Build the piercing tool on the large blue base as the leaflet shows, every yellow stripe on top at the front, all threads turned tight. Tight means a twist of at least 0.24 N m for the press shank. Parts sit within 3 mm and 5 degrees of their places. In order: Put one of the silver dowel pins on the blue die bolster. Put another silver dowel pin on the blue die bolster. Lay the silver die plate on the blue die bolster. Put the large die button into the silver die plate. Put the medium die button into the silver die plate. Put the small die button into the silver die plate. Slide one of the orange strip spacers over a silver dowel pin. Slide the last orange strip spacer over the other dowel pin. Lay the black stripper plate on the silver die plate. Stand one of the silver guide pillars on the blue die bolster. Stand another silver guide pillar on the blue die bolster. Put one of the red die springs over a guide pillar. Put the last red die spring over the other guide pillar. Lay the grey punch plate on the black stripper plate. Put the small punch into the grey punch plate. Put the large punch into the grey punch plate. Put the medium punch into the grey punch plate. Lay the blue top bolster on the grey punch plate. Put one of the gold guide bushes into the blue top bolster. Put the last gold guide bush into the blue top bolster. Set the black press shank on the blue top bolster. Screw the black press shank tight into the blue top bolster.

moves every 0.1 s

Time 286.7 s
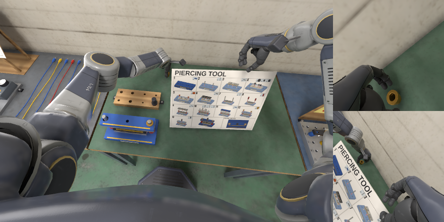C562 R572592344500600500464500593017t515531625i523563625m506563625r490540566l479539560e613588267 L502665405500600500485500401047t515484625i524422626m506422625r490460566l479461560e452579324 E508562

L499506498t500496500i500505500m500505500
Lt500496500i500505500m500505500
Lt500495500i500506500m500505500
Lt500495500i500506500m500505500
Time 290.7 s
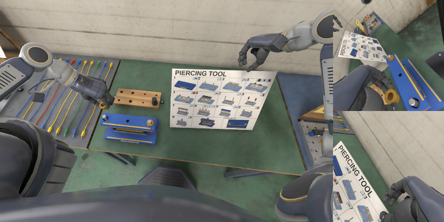C562 R572592344500600500464500593017t515531625i523563625m506563625r490540566l479539560e613588268 L436623321499600500401499513023t515473625i524435626m506435625r490458556l478458551e376565263 E508562

L486517480499503500500e499507481
L493516490e501507493
L498511497500501500500
L500506499
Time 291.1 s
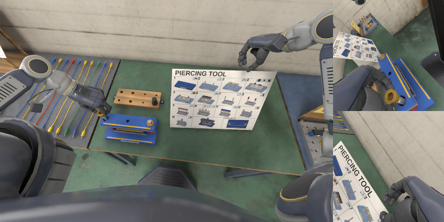C562 R572592344500600500464500593017t515531625i523563625m506563625r490540566l479539560e613588268 L433629318499600500401500515023t515473625i524435626m506435625r490458556l478458551e376568257 E508562

hold
hold
hold
hold
hold
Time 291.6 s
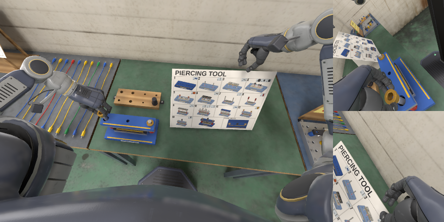C562 R572592344500600500464500593017t515531625i523563625m506563625r490540566l479539560e613588268 L433629318499600500401499515023t515473625i524435626m506435625r490458556l478458551e376568257 E508562

hold
L501500500
hold
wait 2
L500501498
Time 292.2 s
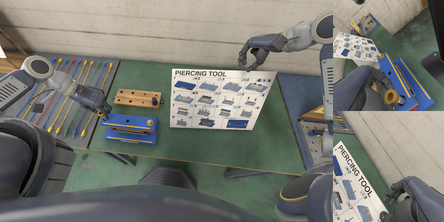C562 R572592344500600500464500593017t515531625i523563625m506563625r490540566l479539560e613588268 L433630318499600500401499515023t515473625i524435626m506435625r490458556l478458551e376568257 E508562

L500504498
L501505498
L501505499
L500505499
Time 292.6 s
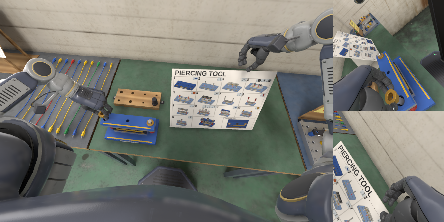C562 R572592344500600500464500593017t515531625i523563625m506563625r490540566l479539560e613588268 L433632318499600500401500515023t515473625i524435626m506435625r490458556l478458551e376570257 E508562

L500503499
L500501499
hold
hold
hold
